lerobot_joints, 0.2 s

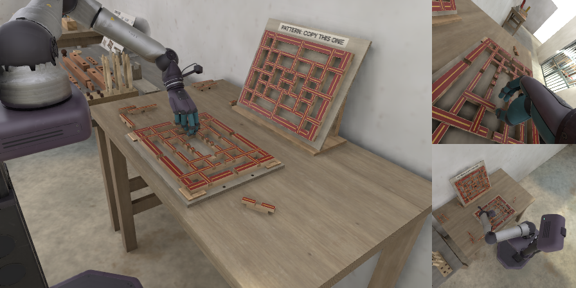R joints -65 79 -58 97 33 51 98, 478 64 872, 1 -3 -100, -8 -100 3, 23, tips 15 27 124, 24 65 126, 6 65 125, -10 40 66, -21 39 59. Torso joints 783. Base. Camera -10 -769 1377, 51 70 -50, 82 -57 3
{"j1.pos": -65.0, "j2.pos": 78.6, "j3.pos": -57.6, "j4.pos": 97.1, "j5.pos": 33.4, "j6.pos": 51.1, "j7.pos": 97.6, "grip.pos": 24, "thumb_x.pos": 15.3, "thumb_y.pos": 26.9, "thumb_z.pos": 124.3, "index_x.pos": 23.9, "index_y.pos": 65.1, "index_z.pos": 125.9, "middle_x.pos": 6.2, "middle_y.pos": 65.1, "middle_z.pos": 125.3, "ring_x.pos": -10.0, "ring_y.pos": 40.3, "ring_z.pos": 66.1, "little_x.pos": -21.0, "little_y.pos": 39.4, "little_z.pos": 59.4, "t1.pos": 782.6, "forward.pos": 0.0, "left.pos": 0.0, "turn_left.pos": 0.0}

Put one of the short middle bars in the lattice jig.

{"j1.pos": -57.9, "j2.pos": 77.6, "j3.pos": -59.9, "j4.pos": 99.3, "j5.pos": 34.4, "j6.pos": 52.6, "j7.pos": 96.1, "grip.pos": 23, "thumb_x.pos": 15.3, "thumb_y.pos": 28.0, "thumb_z.pos": 124.3, "index_x.pos": 23.9, "index_y.pos": 65.2, "index_z.pos": 125.9, "middle_x.pos": 6.1, "middle_y.pos": 65.2, "middle_z.pos": 125.3, "ring_x.pos": -10.1, "ring_y.pos": 40.2, "ring_z.pos": 65.9, "little_x.pos": -20.6, "little_y.pos": 39.5, "little_z.pos": 59.5, "t1.pos": 782.9, "forward.pos": 0.0, "left.pos": 0.0, "turn_left.pos": 0.0}
